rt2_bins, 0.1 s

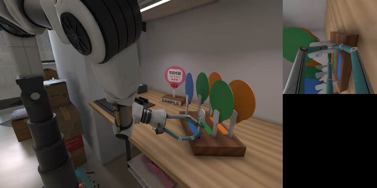R 468 -588 908, 70 -67 -26, 20 53 -83, 21, tips 0 -16 199, 14 7 199, -16 8 200. Base. Camera 5 -786 1209, 61 73 -31, 76 -65 -4

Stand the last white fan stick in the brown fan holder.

0 128 128 127 128 128 128 227 128 128 128 129 128 128 127 129 128 128 128 128
